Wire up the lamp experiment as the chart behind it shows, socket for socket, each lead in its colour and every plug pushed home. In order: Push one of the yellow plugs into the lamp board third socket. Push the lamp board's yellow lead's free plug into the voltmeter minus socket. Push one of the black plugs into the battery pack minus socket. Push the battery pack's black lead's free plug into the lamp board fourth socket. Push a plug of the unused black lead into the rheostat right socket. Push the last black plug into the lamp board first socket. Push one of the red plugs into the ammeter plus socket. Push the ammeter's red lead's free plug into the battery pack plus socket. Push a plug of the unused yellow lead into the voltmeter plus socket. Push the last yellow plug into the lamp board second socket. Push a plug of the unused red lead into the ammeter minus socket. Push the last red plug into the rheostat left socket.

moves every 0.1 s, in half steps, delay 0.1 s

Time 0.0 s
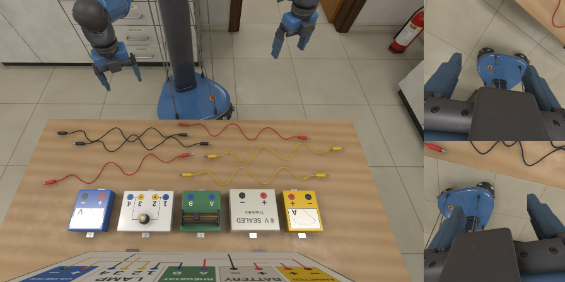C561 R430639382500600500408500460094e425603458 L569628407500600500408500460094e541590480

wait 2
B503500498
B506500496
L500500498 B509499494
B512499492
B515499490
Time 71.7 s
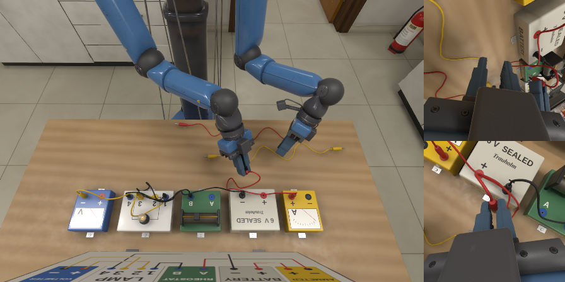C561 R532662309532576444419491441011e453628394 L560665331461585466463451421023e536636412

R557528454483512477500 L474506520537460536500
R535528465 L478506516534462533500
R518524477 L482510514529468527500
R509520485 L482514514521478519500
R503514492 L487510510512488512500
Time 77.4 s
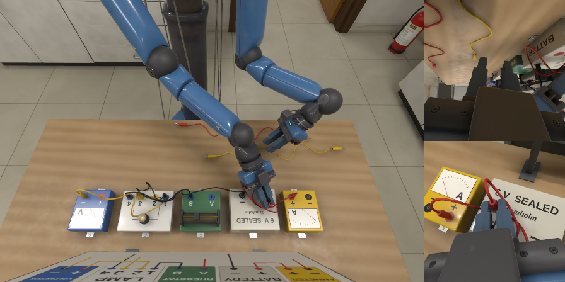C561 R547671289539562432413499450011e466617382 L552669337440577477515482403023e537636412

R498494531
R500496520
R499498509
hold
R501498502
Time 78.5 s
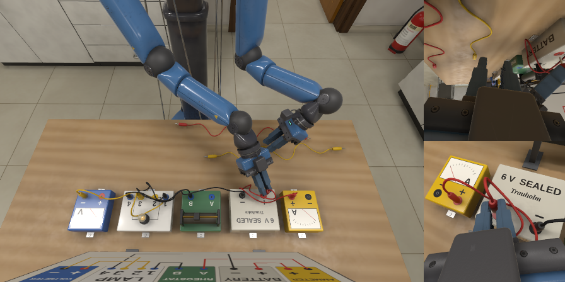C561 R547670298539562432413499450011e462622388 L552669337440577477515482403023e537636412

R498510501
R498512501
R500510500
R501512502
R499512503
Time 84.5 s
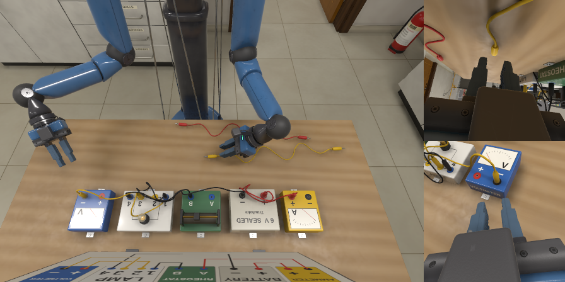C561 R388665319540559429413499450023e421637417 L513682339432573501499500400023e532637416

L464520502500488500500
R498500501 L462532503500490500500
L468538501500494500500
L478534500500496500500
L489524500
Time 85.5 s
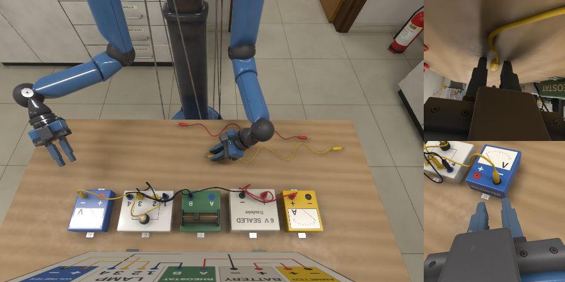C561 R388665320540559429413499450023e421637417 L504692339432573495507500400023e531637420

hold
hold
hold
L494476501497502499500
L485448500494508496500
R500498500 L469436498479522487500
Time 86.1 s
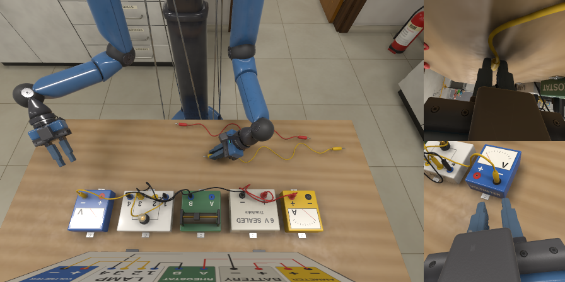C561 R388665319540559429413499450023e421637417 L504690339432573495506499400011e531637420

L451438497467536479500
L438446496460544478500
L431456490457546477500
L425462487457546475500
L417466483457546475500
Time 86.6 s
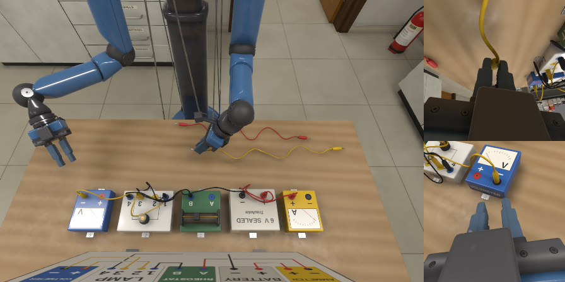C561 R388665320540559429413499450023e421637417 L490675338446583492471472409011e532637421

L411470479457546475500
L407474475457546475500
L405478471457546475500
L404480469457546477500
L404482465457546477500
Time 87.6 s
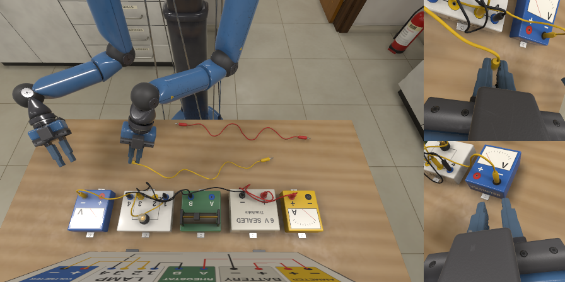C561 R388665319540559429413499450023e421637417 L439664320468584455406466503011e513633400

L428508448457546475500
L432512447459542476500
L440522447471530484500
L451530451485518491500
L468530461494508496500
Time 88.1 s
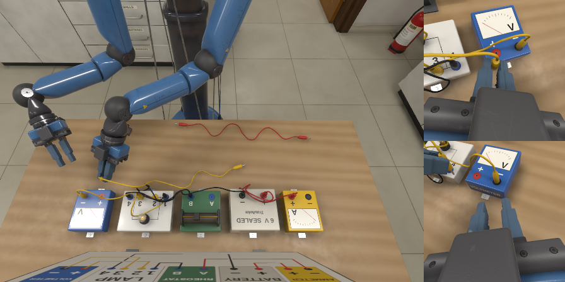C561 R388665319540559429413499450023e421637417 L418666305465572440412497547011e500627392

L484526472
L495522483
L498516490
L499506494
hold
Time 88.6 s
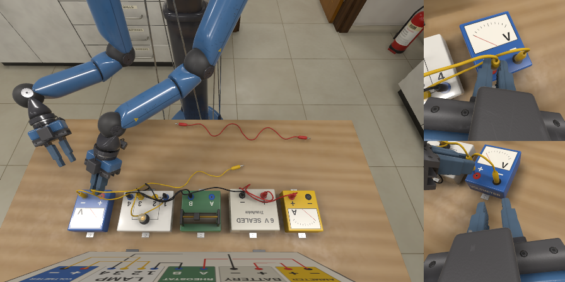C561 R388665319540559429413499450023e421637417 L413673299464571439414500551011e494622386

hold
hold
hold
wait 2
L503502501
hold
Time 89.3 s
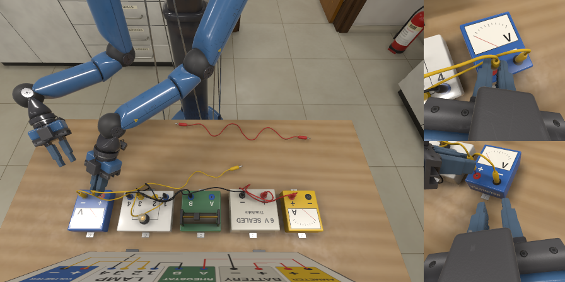C561 R388665319540559429413499450023e421637417 L413673298464571439414500550011e494622386

L500500500
hold
hold
L498502501
L498506501
L498510501
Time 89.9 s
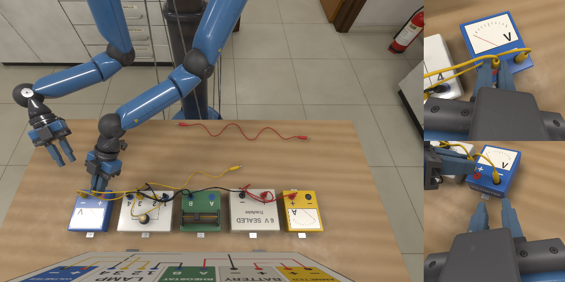C561 R388665319540559429413499450023e421637417 L413674298464571439414500550011e494622386

L500510500
L500510500
L500510500
L500510500
L500512500
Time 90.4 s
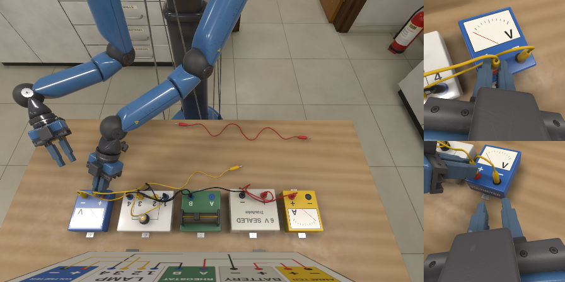C561 R388665319540559429413499450023e421637417 L413676298464571439414500550011e493622385

L501514502
L501514502
L501516502
L501520502
L501522502
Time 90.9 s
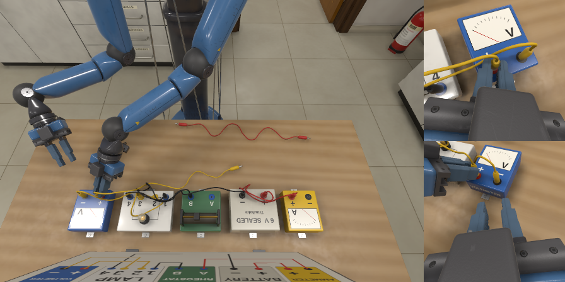C561 R388665320540559429413499450023e421637417 L413678298464570438414500550011e493622385

L501526502
L501526502
L501528502
L502532504
L503538503
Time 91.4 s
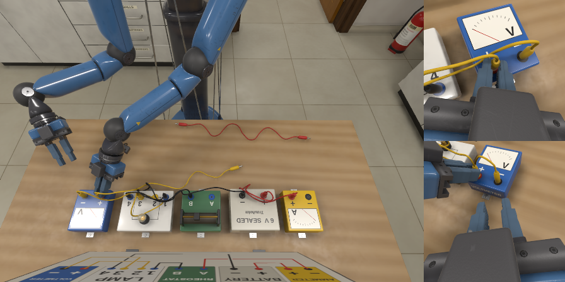C561 R388664320540559429413499450023e421637417 L413679298463568437414500550011e493621385

L503542503
L503546503
L496504495502500499500
hold
hold
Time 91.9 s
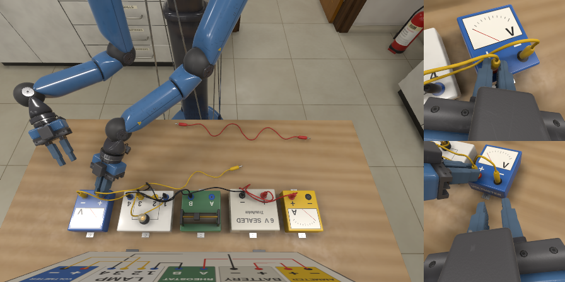C561 R388665320540559429413499450023e421637417 L412680298463567436413500550011e493622386

hold
hold
hold
L497502497500500500512
L497502499
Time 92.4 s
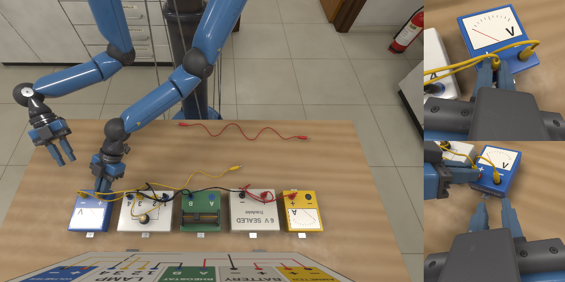C561 R388665320540559429413499450023e421637417 L412680298463568436413500550011e493622386

L498502501
R504500500502502499500 L503500507
R522498501515512494500 L518490523
R547496504530522489500 L540480542
R579496506543530484500 L566470552
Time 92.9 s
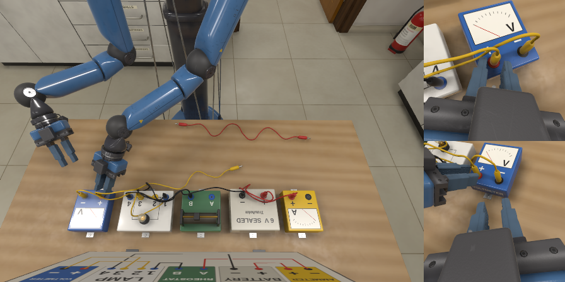C561 R391665319537563432410506456023e422637418 L415679302464568436413500550023e496624388

R602498504550536479500 L587464556
R614500503550538479500 L602466550
R623502504552538478500 L611470542
R625504503550536479500 L614474534
R627504502546536480500 L618478526
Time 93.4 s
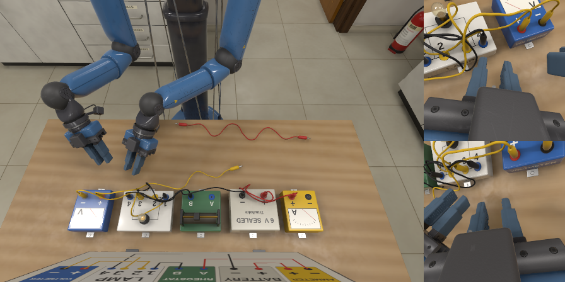C561 R421665321531584456406534499023e425637422 L441670316463568437414500550023e518635406

R630506503546534480500 L622480520
R632506503546532480500 L622482515
R632508503544532481500 L624486510
R632510503543532479500 L624490506
R630512503545532479500 L623492502
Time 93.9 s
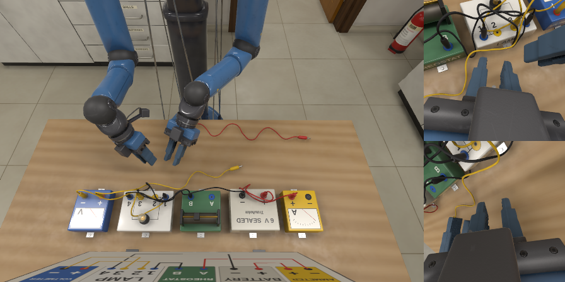C561 R457667323535592483419539544023e425636410 L474665321463568437414500550023e536636424

R632514503545534479500 L624494499
R631516501548536480500 L625498497
R631518501550536479500 L625502492
R628524500553538475500 L626508490
R620528501553538475500 L621512488
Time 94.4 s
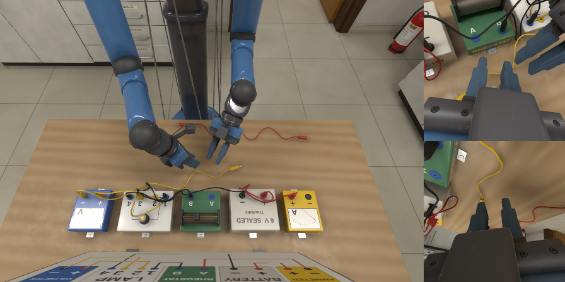C561 R493672324550586510446522581023e434632393 L508664321463568437414500550023e533635438

R600532501543534479500 L604514488
R580534499532526484500 L586516492
R555532496519516490500 L564516497
R533526497 L543514499
R514516498 L522510500
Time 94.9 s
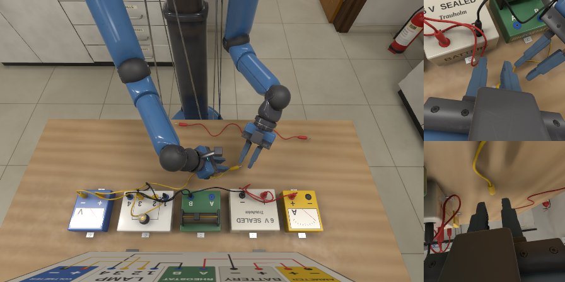C561 R516681324564574522469499595023e442627383 L532668320463568436414500550023e527635432

hold
L500500500
hold
R502500499
R519510503
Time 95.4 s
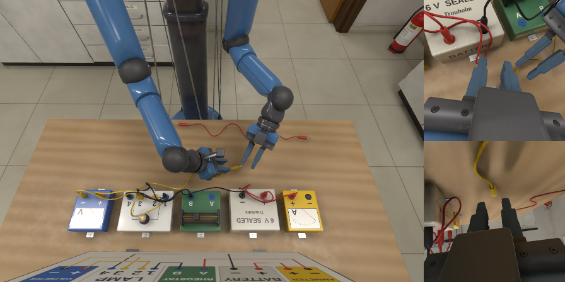C561 R517682324565573521469500595023e443627382 L534669320463568436413500550023e526636431

R534520509500502500500
R535532511
R529538507
R519532505
R510522504
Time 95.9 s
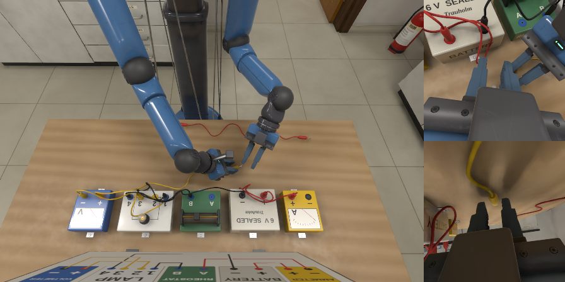C561 R525690327565573521470500595023e447625380 L534669320463568436413500550023e526636431

R505512502
hold
hold
R500502500500500500477
hold
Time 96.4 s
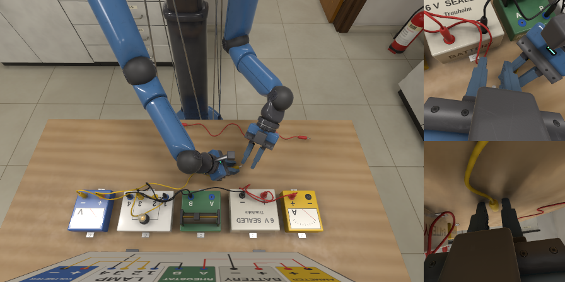C561 R526692327565573521470500595023e448624379 L534669320463568436413500550023e526636431

hold
hold
hold
hold
R496476500498500501500 L511496511507508486500
R487448499495496504500 L524492520513518470500
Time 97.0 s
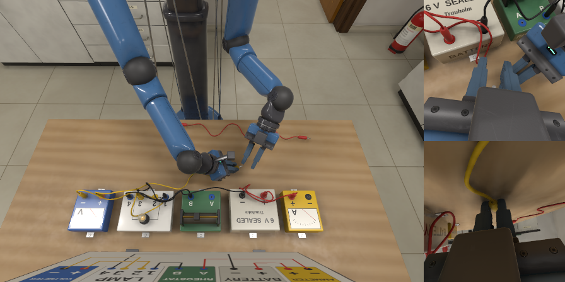C561 R526691327565573521470500595011e448624379 L534669320464569437414501551023e526636431

R467434499482486514500 L535490531520524459500
R448434500470478526500 L546494541523528453500
R434442498463472535500 L557494547525532450500
R423452494458470540500 L566496552526532448500
R414460491456468540500 L574500556527532445500
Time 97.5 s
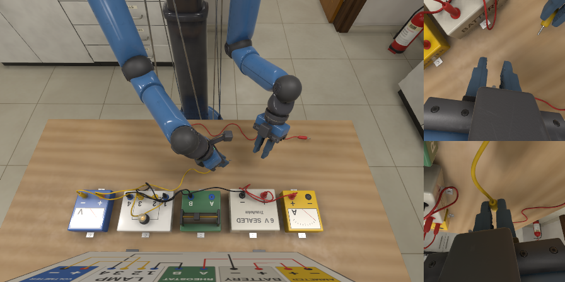C561 R513675326545589509452515586011e444628387 L546667331484591461435521573023e529636426

R406466488458468540500 L575504559527532447500
R403472483459470541500 L576508561527532447500
R401478477457470542500 L577510558527532445500
R401484473456468540500 L576514557527532445500
R406488468456468540500 L575520553527532445500
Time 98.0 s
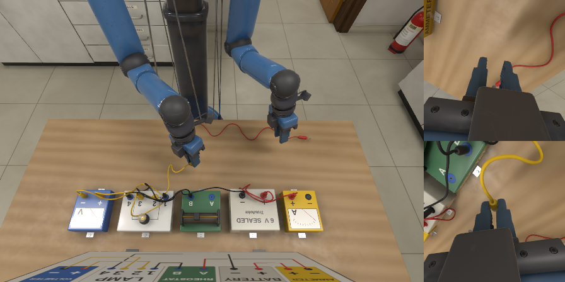C561 R487667321512597478423523559011e439633396 L567668347524596484473523593023e528636427

R412494462456468540500 L570526551527532445500
R417500457456468540500 L563530545525532446500
R424506454456470540500 L552534536522530454500
R433514450458472540500 L543538529518524462500
R446526449469478529500 L528540521511514476500
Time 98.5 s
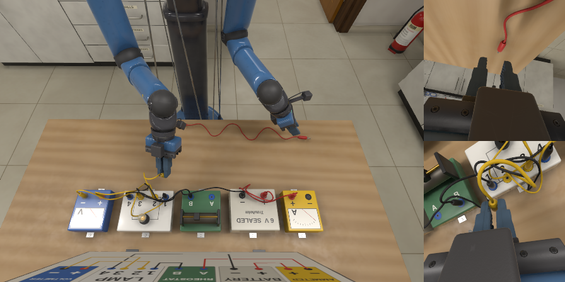C561 R464666309490580441404508527011e430636409 L584676359562578492508504600023e525634439

R459534455483486516500 L516536513
R474532463492494508500 L509520505501502497500
R486528473 L503506501
R495520483
R496514491
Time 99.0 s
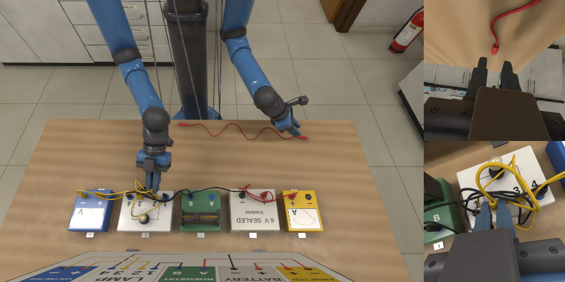C561 R456674299488571431402500518011e428636411 L587682361568573492512499599023e524633442

R498508496
hold
L500500500
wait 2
R504502505
R506504508
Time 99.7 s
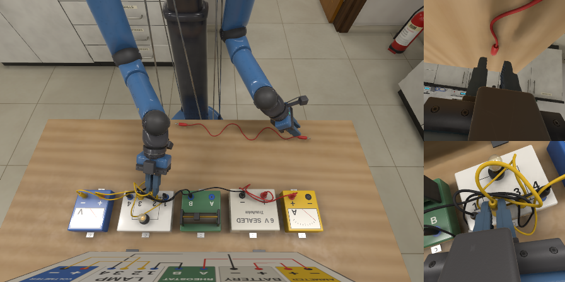C561 R456676298488571431402500518011e428636410 L587682361568573492512500599023e524633442

R504506505
R499506498
R492504486
R487502475
R485500470
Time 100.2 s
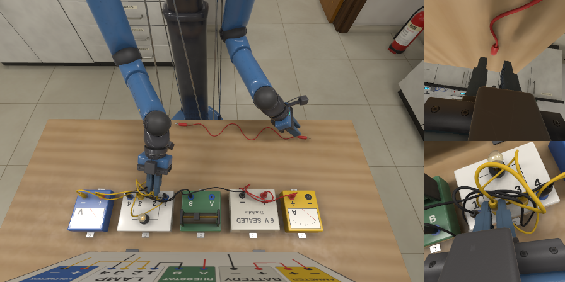C561 R456677298488571431402500518011e428636410 L587682361568573492512500599023e524633442

R484498468
R487498469
R490498472
R497498493
R506498515
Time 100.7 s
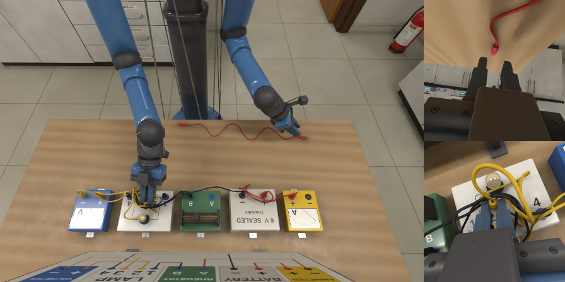C561 R453677290488571431402500518011e430635404 L587682361568573492512500599023e524633442

R512498528
R514496533
R513494529
R509494522
R506496515
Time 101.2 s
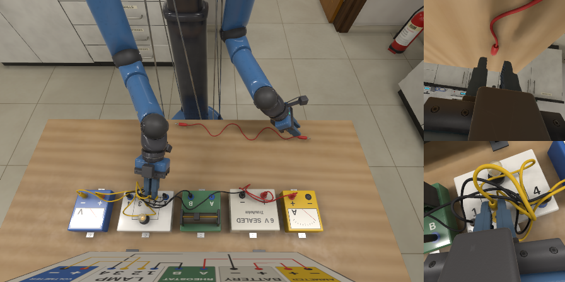C561 R456676296488571431402500518011e429636409 L587682361568573492512500599023e524633442

R503498507
hold
hold
hold
R500502500
R500506500
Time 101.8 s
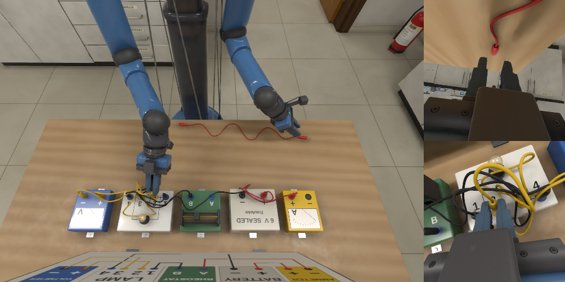C561 R456676298488571431402500518011e428636410 L587682361568573492512500599023e524633442

R498510501
R498510501
R501510502
R501512502
R500512500
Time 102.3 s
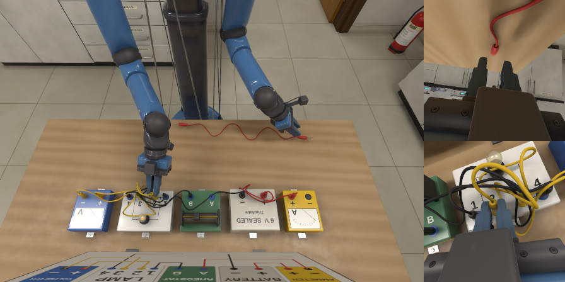C561 R456678298488571431402500518011e428636410 L587682361568573492512500599023e524633442

R500512500
R501514502
R499514503
R499514503
R499518503
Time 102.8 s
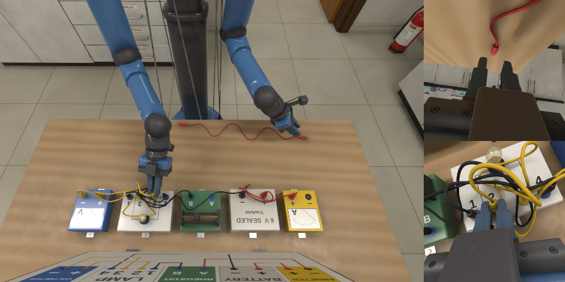C561 R456680298488570430402500518011e428636411 L587682361568573492512500599023e524633442

R499522503
R499524503
R499524503
R499526503
R499532503
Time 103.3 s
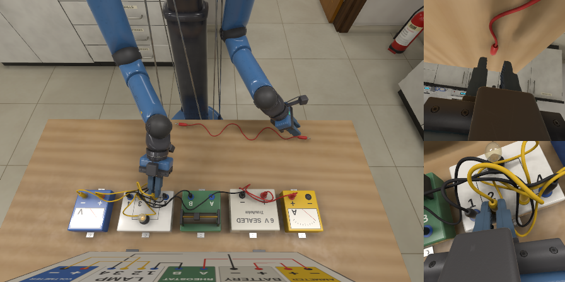C561 R456682298487569429402500518011e428636411 L587682362568573492512500599023e524633442

R499536503
R499540503
R499504494502500499500
hold
hold
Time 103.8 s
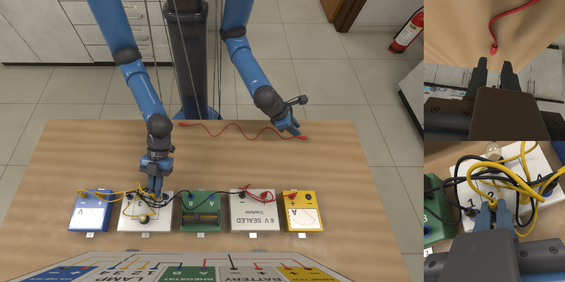C561 R456682298487569429402500518011e428636411 L587682361568573492512500599023e524633442

hold
hold
hold
R501502497500500500512 L520512496
L539524494
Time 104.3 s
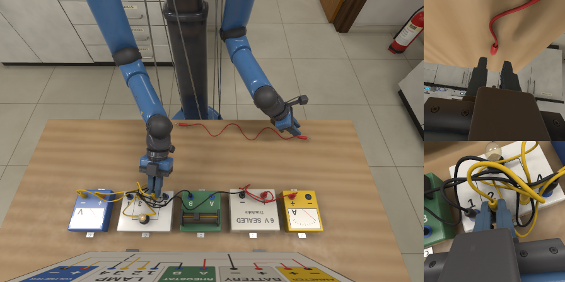C561 R456682298487569429402500518011e428636411 L588682361568573492512500599023e524633442

R503502501 L539534494
R503500507 L531540496
R505492528 L521534498
R510480550 L511524500500500500477
R512466564 L504510500
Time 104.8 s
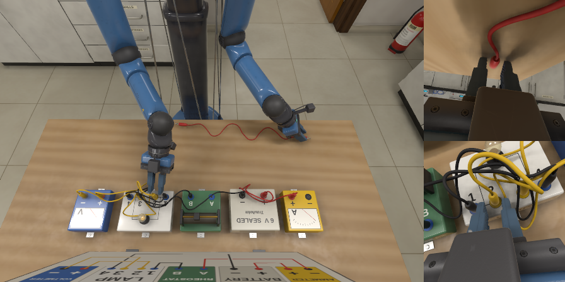C561 R458681302487569429402500518023e427637413 L596692360568573492512499599023e523634436

R513456566
R510460550
R506468530
R504482514 L500504500500500500500
hold
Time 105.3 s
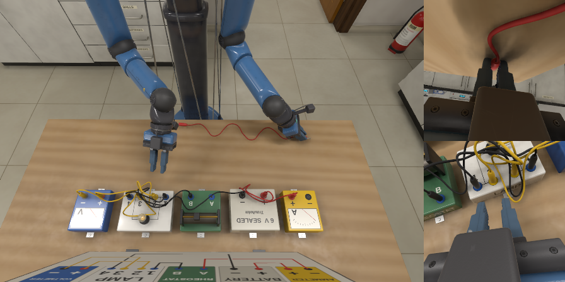C561 R460671316487569428402500518023e421637423 L597692360568573492512500599011e523635436

hold
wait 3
L500474500499498503500
L497446499495494509500
L493432494486482523500
L490432491477470538500
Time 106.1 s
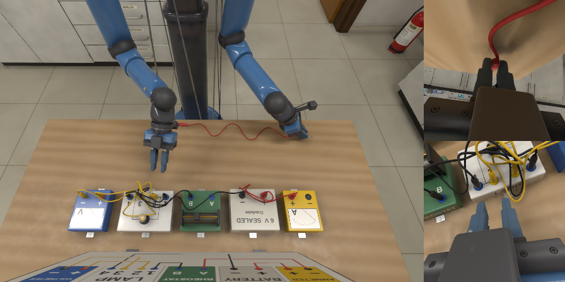C561 R460671316487569429402500518023e421637423 L596686360566575492510502599011e523634436

L488442481472466547500
L486452473471464549500
L486460462472462551500
L487466453472462551500
L486470443470462552500
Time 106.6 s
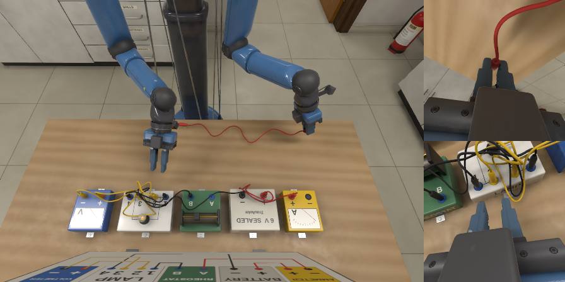C561 R460671316487569429402500518023e421637423 L593671354533593485472524593011e527636424

L486474432470462552500
L487480423471464549500
L486484417471464549500
L487490408469462550500
L489496403469462550500
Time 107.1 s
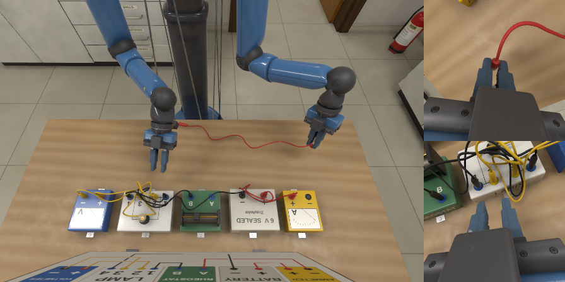C561 R460671316487569429402500518023e421637423 L589665334496593463430524568011e539636410

L487504399469462550500
L487510399470464547500
L489520409478474531500
L489530424487486516500
L490530446494494507500
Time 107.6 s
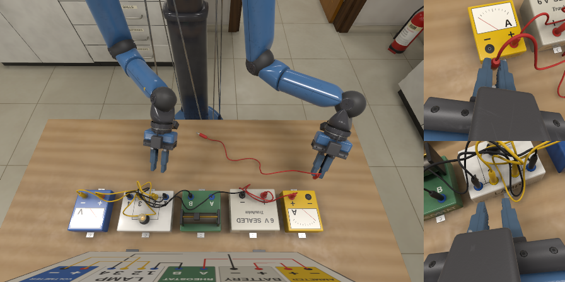C561 R460671316487569429402500518023e421637423 L587667308476573436407502537011e546634402

L494526466
L494522481
L495516489
L498508494
hold
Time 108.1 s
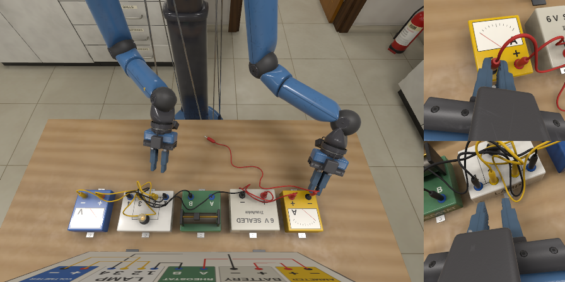C561 R460671316487569429402500518023e421637423 L585673298476571434406500534011e548633398

hold
hold
L499502503
L499506503
L501510502
L500510500
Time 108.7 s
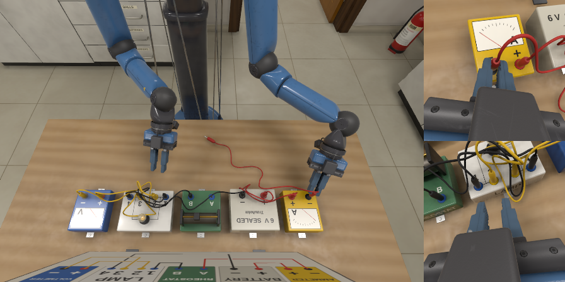C561 R460671316487569429402500518023e421637423 L585674298476571434406500534011e548633398

L500510500
L500510500
L500510500
L501512502
L501514502
